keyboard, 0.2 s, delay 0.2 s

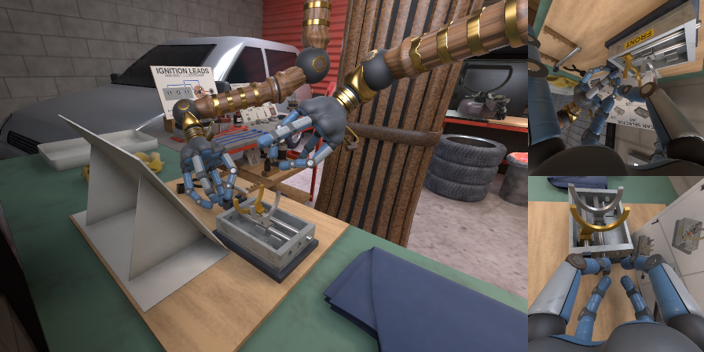R -112 318 543, 40 65 -65, -90 42 -13, 33, tips 0 -27 179, 27 0 178, 0 26 179, -27 0 179. L 45 203 544, -70 71 -5, 60 55 -58, 15, tips 0 17 179, 146 0 158, 0 -18 179, -146 0 158. Base. Camera 395, 1 42 91, 100 -3 0

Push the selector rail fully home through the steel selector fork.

R> d4 r1 s4 x1 L> x1
